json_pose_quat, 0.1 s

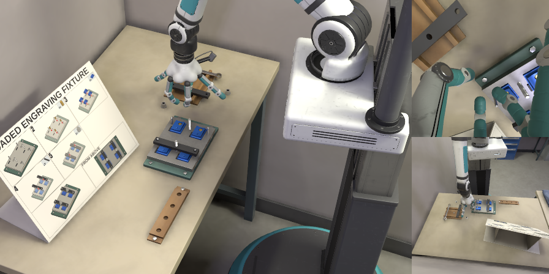R 483 -149 82, 0 1 -100, 22 98 1, 36, tips 0 -27 147, 113 -36 129, 15 21 147, -16 21 147, -110 -36 132. Base. Camera 157 1304 1364, 12 -70 -70, -98 -18 1
{"arm": {"position": [0.483, -0.149, 0.082], "rotation": [0.001, 0.108, 0.994, 0.007], "gripper": 0.036, "thumb": [0.000, -0.027, 0.147], "index": [0.113, -0.036, 0.129], "middle": [0.015, 0.021, 0.147], "ring": [-0.016, 0.021, 0.147], "little": [-0.110, -0.036, 0.132]}, "base": [0.000, 0.000, 0.000]}

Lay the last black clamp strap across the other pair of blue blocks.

{"arm": {"position": [0.488, -0.206, 0.075], "rotation": [-0.002, 0.108, 0.994, 0.002], "index": [0.112, -0.036, 0.130], "ring": [-0.016, 0.021, 0.146], "little": [-0.113, -0.037, 0.129]}}
